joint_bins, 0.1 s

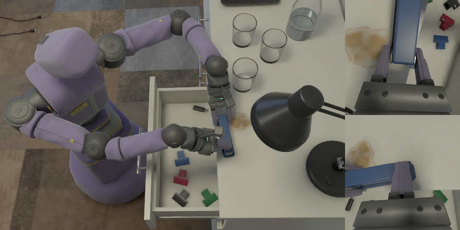R joints 91 -20 -62 43 -129 45 8, 526 231 204, 53 65 -53, 78 -63 0, 0. L joints 82 81 -63 101 -81 59 -17, 448 291 171, 52 -35 -78, -55 -83 0, 35. Torso joints 165. Camera 769 -104 1218, -38 25 -89, 66 75 -7

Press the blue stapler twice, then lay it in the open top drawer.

127 127 128 124 129 126 125 1 128 128 128 127 128 128 127 0 128
